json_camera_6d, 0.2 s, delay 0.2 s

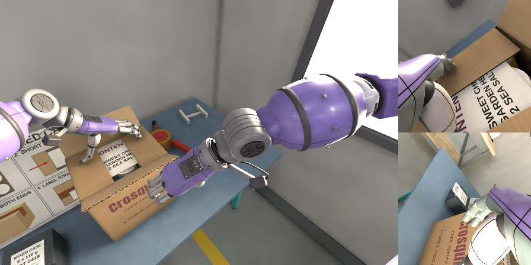R -52 137 441, -26 48 84, -86 28 -42, 74, tips 15 2 124, 21 91 125, 4 92 125, -13 92 122. L -258 54 569, 2 73 68, -78 44 -45, 96, tips 15 37 106, 21 -130 107, 4 -131 108, -12 -131 105. Base. Head -25 42. Camera 674, 0 -74 -67
{"right": {"position": [-0.052, 0.137, 0.441], "rotation": [0.433, 0.835, -0.340, -0.864, 0.278, -0.419], "gripper": 0.074, "thumb": [0.015, 0.002, 0.124], "index": [0.021, 0.091, 0.125], "middle": [0.004, 0.092, 0.125], "ring": [-0.013, 0.092, 0.122]}, "left": {"position": [-0.258, 0.054, 0.569], "rotation": [0.628, 0.521, -0.578, -0.778, 0.437, -0.452], "gripper": 0.096, "thumb": [0.015, 0.037, 0.106], "index": [0.021, -0.130, 0.107], "middle": [0.004, -0.131, 0.108], "ring": [-0.012, -0.131, 0.105]}, "base": [0.000, 0.000, 0.000], "head": [-0.435, 0.731]}

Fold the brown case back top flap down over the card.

{"right": {"position": [-0.078, 0.101, 0.451], "rotation": [0.434, 0.834, -0.340, -0.864, 0.278, -0.419], "gripper": 0.074, "thumb": [0.015, 0.002, 0.124], "index": [0.021, 0.091, 0.125], "middle": [0.004, 0.091, 0.125], "ring": [-0.013, 0.092, 0.122]}, "left": {"position": [-0.260, 0.060, 0.572], "rotation": [0.629, 0.517, -0.581, -0.777, 0.430, -0.459], "gripper": 0.096, "thumb": [0.015, 0.034, 0.108], "index": [0.021, -0.130, 0.107], "middle": [0.004, -0.123, 0.113], "ring": [-0.012, -0.131, 0.105]}, "base": [0.000, 0.000, 0.000], "head": [-0.435, 0.731]}
